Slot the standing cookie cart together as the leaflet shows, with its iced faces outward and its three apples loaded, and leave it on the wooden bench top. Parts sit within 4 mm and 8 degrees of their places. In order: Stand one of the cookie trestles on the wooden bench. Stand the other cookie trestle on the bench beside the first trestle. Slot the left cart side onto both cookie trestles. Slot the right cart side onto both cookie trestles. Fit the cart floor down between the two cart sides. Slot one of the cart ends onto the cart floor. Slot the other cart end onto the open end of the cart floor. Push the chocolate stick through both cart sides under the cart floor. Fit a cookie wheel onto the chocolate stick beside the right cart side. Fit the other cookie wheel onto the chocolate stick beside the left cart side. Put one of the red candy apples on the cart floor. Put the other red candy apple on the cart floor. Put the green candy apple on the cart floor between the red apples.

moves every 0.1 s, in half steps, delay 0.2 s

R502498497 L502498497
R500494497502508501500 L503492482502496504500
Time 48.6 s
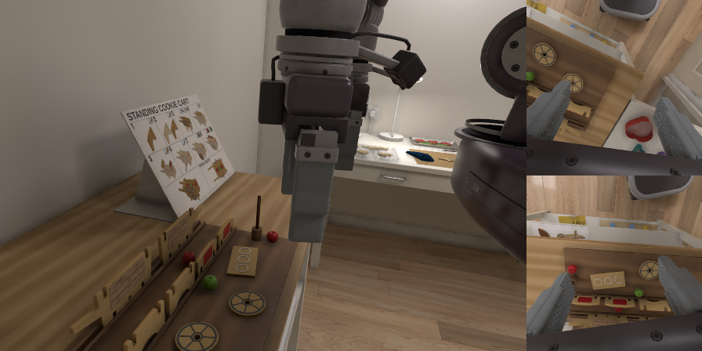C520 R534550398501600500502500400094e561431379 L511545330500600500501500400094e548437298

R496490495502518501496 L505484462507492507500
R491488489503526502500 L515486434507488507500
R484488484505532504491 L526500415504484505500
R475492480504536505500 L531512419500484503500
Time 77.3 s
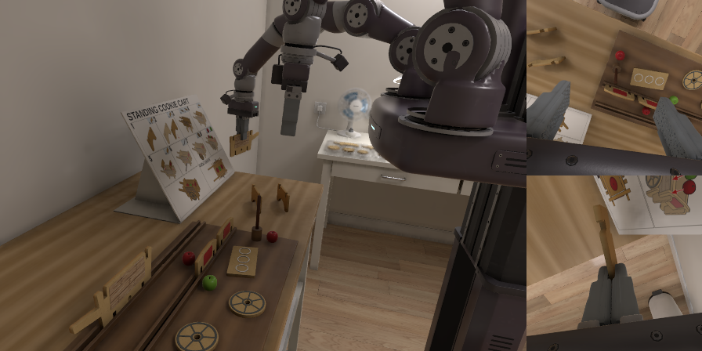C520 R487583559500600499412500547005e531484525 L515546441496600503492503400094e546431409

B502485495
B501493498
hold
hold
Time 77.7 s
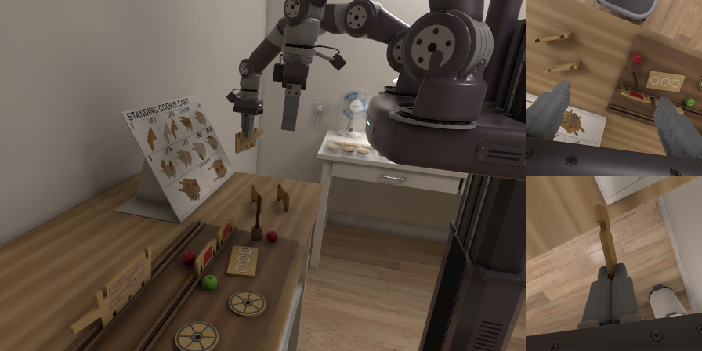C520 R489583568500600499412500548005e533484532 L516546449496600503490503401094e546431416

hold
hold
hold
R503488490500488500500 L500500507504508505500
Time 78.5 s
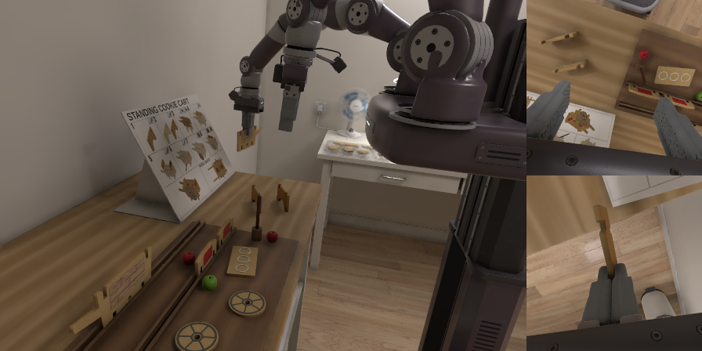C520 R490579563499600500405499531005e534478530 L515547452490599510477508403094e547432417

R510476458500462500500 L495510524510528517497
R510478458500462500500 L495514524510528517500
R511480454501464498500 L495516521510530517496
R512482452501464498500 L496518519507530517500
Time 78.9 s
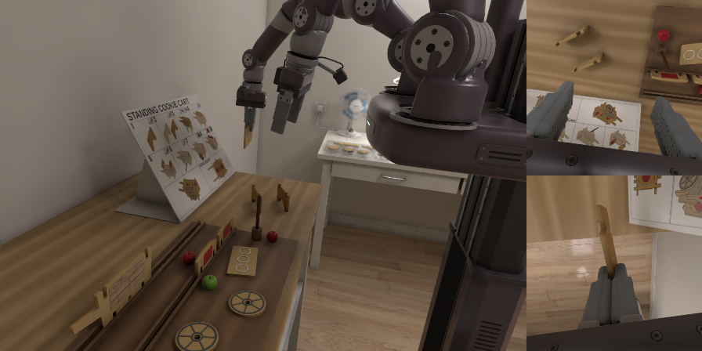C520 R492574554498600501400498503005e535470525 L513550458482596520455510411083e547433419

R513486451500462500500 L500522517507530517496
R512486452500462500500 L502528518507530517500
R513490451500462500500 L503534520507530515495
R513492451500462500500 L504540522508532513500
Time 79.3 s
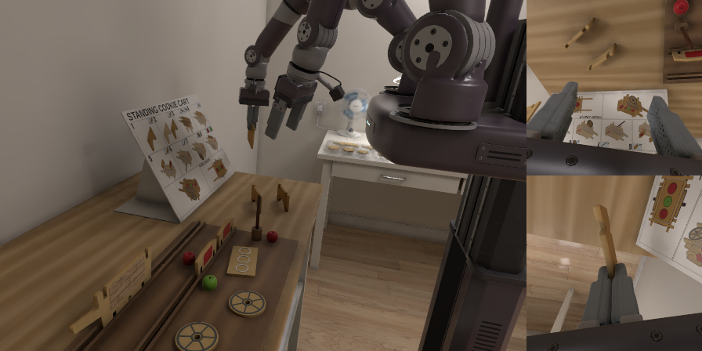C520 R494571544498600501403498475005e536464519 L513556462476592530435508425074e545438422

R513496451500462497500 L504546522508532513500
R515496452500464497500 L505554523509532511500
R516498450500464500500 L507560525512530511500
R515498449500462500500 L505566528515530511500
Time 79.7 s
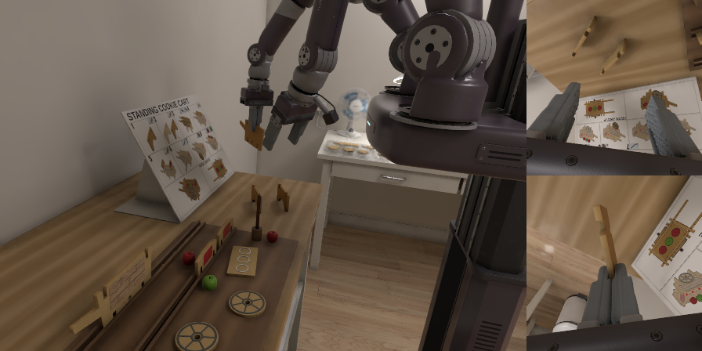C520 R497571534499600501414499449005e537459514 L513567468477588541418505443074e539446430

R515500449500462497500 L502570531517528510497
R515504452500462497500 L500570534521526512500
R514506453500462500500 L496568536523524512500
R515506452500462500500 L492564539525522513500
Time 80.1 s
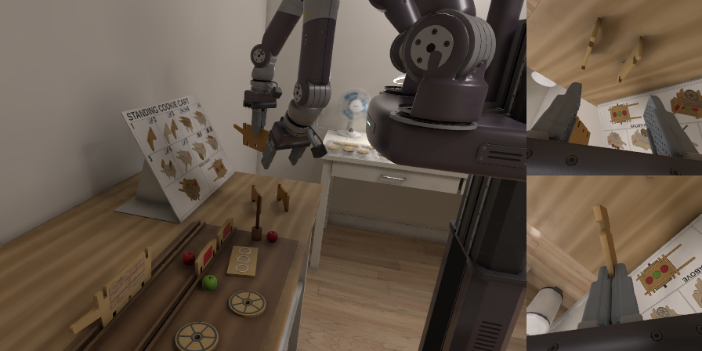C520 R500571525499600501430500429005e538457508 L514580474479581554409504459071e530464438

R514506453498464499500 L490556537527518514500
R514508456500464497500 L492544529522512514500
R514510456501464498500 L493530520517508510500
R513510458500462500500 L496516509511504505500
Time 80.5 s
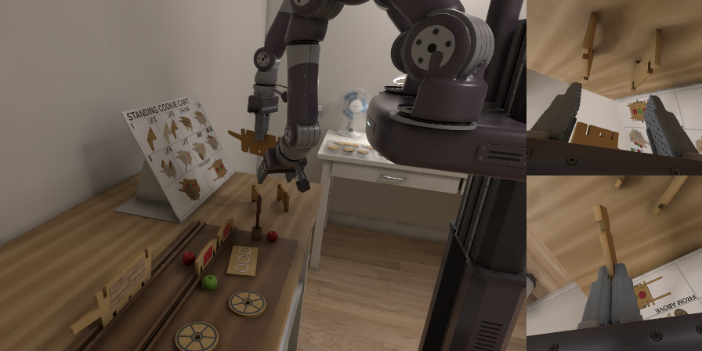C520 R503574514500600500455500410005e537456503 L512594483481567571404501473071e523484441

R514512456498462499500 L499504502
R513514458498462499500
R512516462500464500500
R511516464500464500500
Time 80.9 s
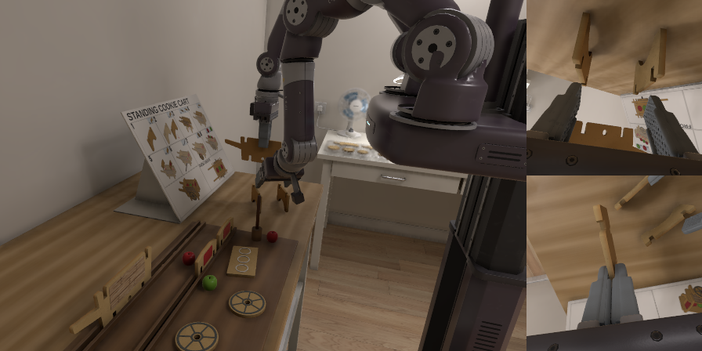C520 R505577505500600500483500401005e536457498 L511595484481564574403500475071e522488441

R512518462500462500500
R510520465500462500500
R509520467500464500500
R507518473499468502500
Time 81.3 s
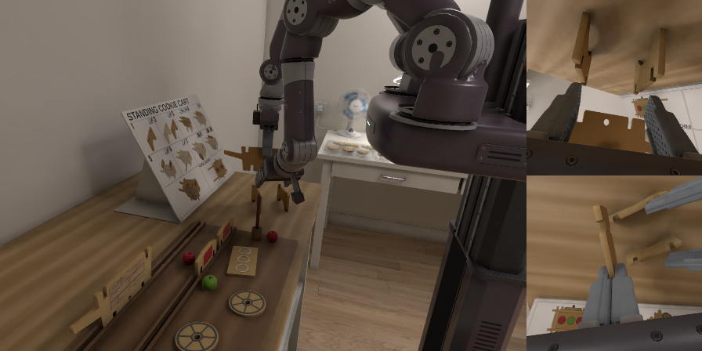C520 R507581499501600500507500400005e534459494 L511595484481565574403500474071e522488441

R507512480499476502500
R504506488500488500500
R502500494500496500500
R501498498
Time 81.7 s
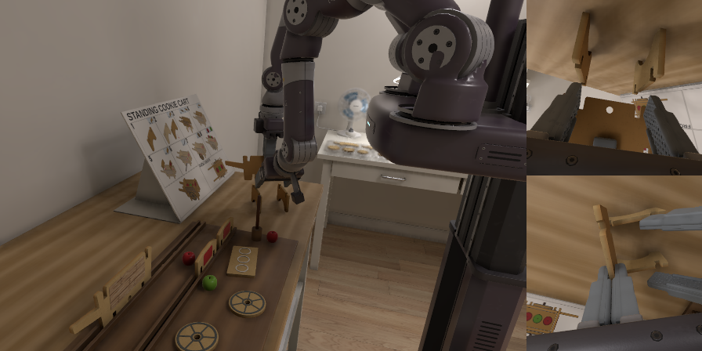C520 R508584495500600500525500403005e533461492 L511595484481565574403500474071e522488441

hold
hold
hold
R503504500 L501506508
R504510501 L500512517
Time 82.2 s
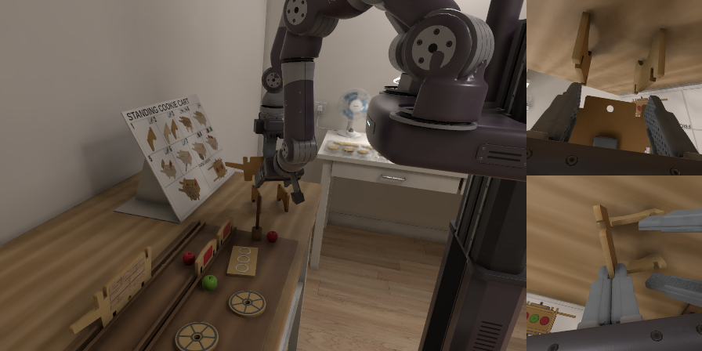C520 R508584495500600500525500403005e533461492 L511595484481565574403500474071e522488441

R506512502500498500500 L500512517
R506510502 L501512513
R504506501 L501512506
L503510500
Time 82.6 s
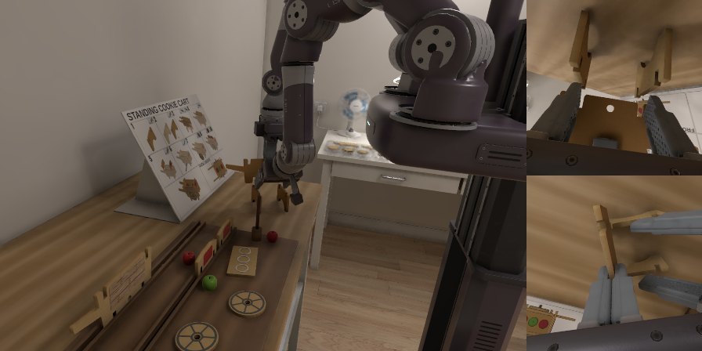C520 R509587495500600500526500403005e532463492 L511598487481564574403500475071e523491443

L502508497500500500500
hold
hold
hold
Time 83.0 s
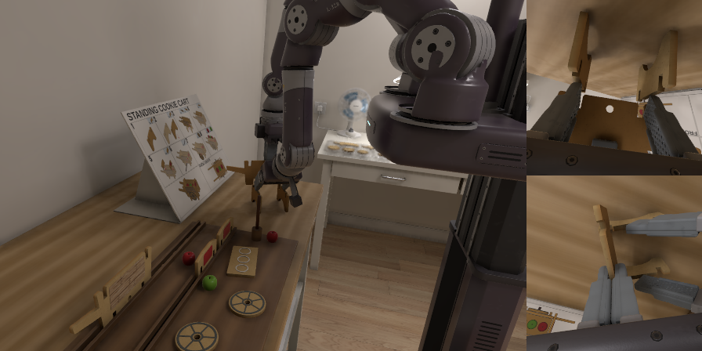C520 R509587495500600500526500404005e532464492 L511599488480564575403500475071e522492443

hold
R501504498 L505508496
R502510497
R501516498
R500516500 L502510497
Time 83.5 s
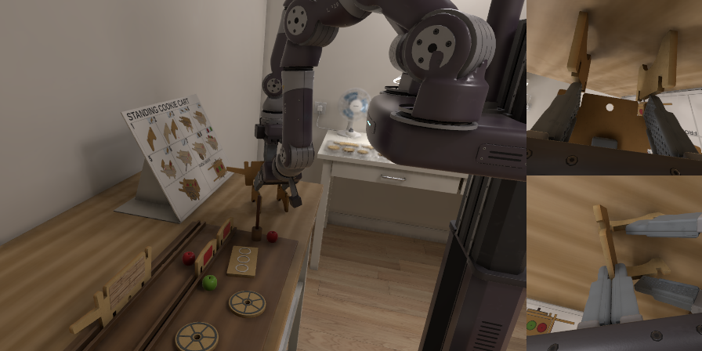C520 R509589495500600500526500404005e531465492 L511599488480563575403500475071e522493443

R500516500
R503518500
R503520500
R504518498
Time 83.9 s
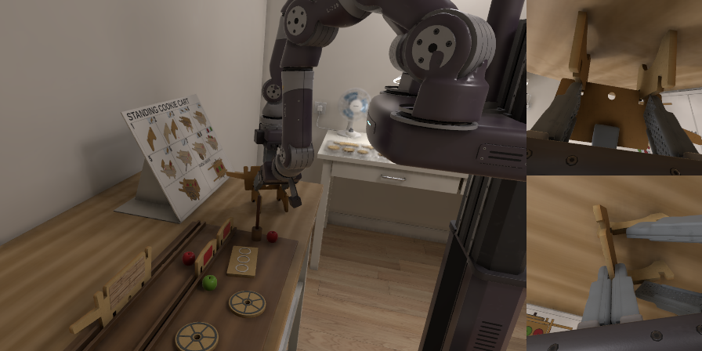C520 R509593495500600500526500403005e529468493 L510599488480563575403500474071e522493443

R504518498
R503514500
R503512500
R503510500
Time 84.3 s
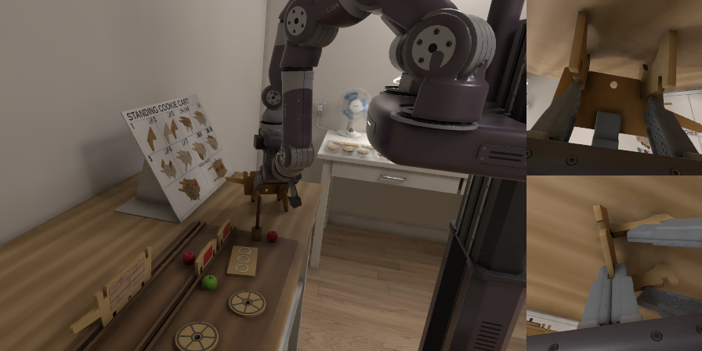C520 R509596495500600500526500404005e528471493 L510599488480563575403500474071e522493443

hold
hold
hold
R509506501
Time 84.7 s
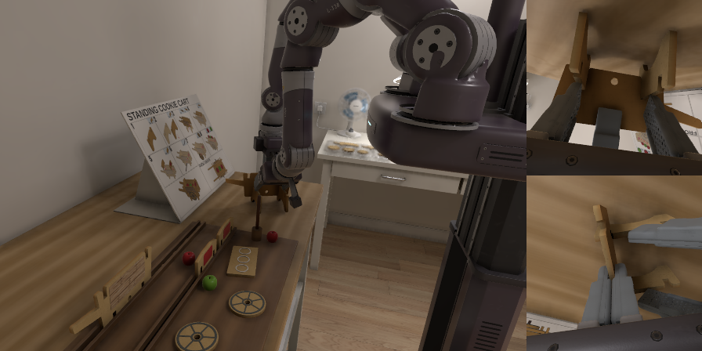C520 R509596495500600500526500403005e528472493 L511599488480563575403500475071e522493443

R513506502
R513506502
R509506501
R506506499
R500506497
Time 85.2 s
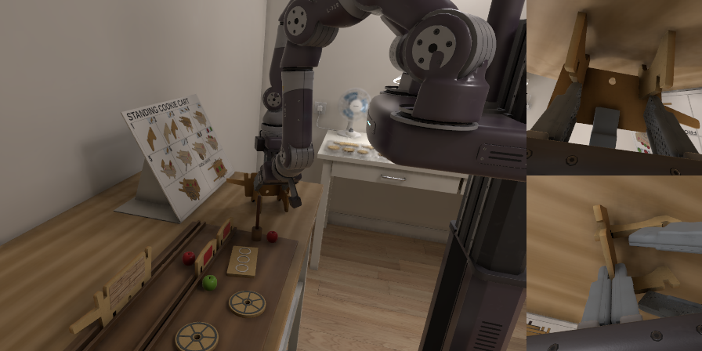C520 R509596495499600500526500404005e528472493 L510599488480563575403500475071e522493443

hold
hold
hold
R501506498500500500521
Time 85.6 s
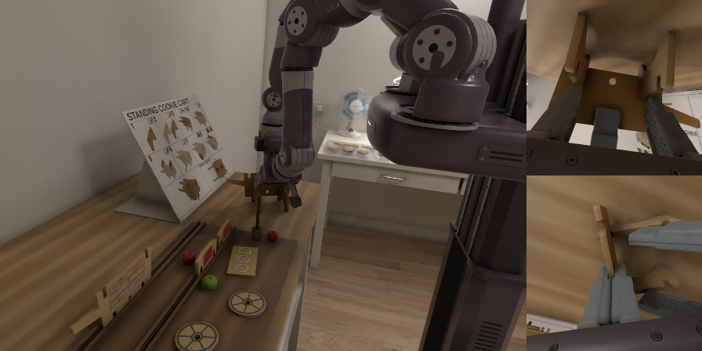C520 R509596495500600500526500403005e528472493 L510599488480563575403500474071e522493443

hold
hold
hold
R500498500
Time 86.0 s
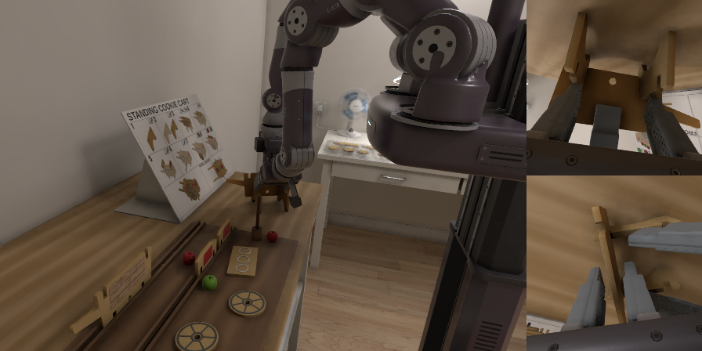C520 R509597495500600500526500404026e527473493 L510599488480563575403500475071e522493443

hold
L505502496
L506492495
L505486494
